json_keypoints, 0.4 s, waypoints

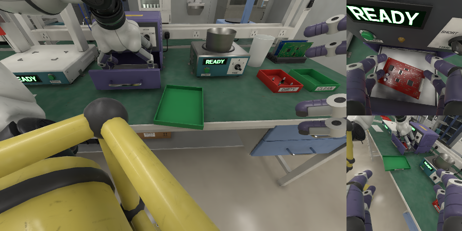R 565 56 996, -14 85 -51, 90 33 30, 202, tips 29 -117 235, 29 116 235, -29 116 235, -29 -116 235. L 426 646 865, 31 49 -82, 84 -54 0, 122, tips 29 80 235, 29 -68 235, -29 -81 234, -29 82 234. Camera 174 60 1125, 48 53 -70, 75 -67 0
{"right": {"points": [582.2, -46.2, 1057.6, 466.0, 19.3, 963.2, 664.8, 91.9, 1029.4], "thumb": [29.5, -116.6, 234.6], "index": [29.5, 116.4, 234.7], "middle": [-29.5, 116.4, 234.7], "ring": [-29.5, -116.4, 234.7]}, "left": {"points": [388.5, 587.8, 963.5, 485.8, 607.7, 865.4, 365.9, 684.6, 865.5], "thumb": [29.4, 80.0, 234.9], "index": [29.5, -68.1, 234.6], "middle": [-29.5, -81.5, 234.4], "ring": [-29.5, 81.7, 234.2]}}

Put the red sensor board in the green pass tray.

{"right": {"points": [582.5, -46.2, 1057.3, 466.6, 19.6, 962.9, 665.4, 91.7, 1029.4]}, "left": {"points": [390.9, 582.1, 959.6, 499.1, 603.9, 861.4, 345.9, 683.1, 861.5], "thumb": [29.4, 89.8, 234.9], "index": [29.5, -89.0, 234.6], "middle": [-29.5, -91.5, 234.5], "ring": [-29.5, 91.3, 234.8]}}
